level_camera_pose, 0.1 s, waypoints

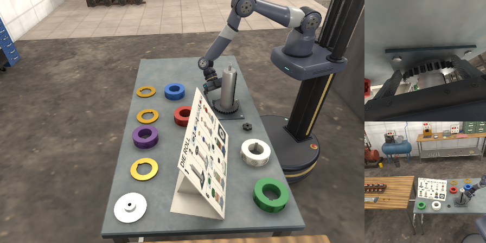R 181 789 1077, 34 70 -63, 89 -1 46, 110. Base. Camera 815, -2 65 76, 100 4 0
R545697519534570437589499546110 B500500500

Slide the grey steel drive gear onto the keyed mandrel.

R542695526532570436589500545110
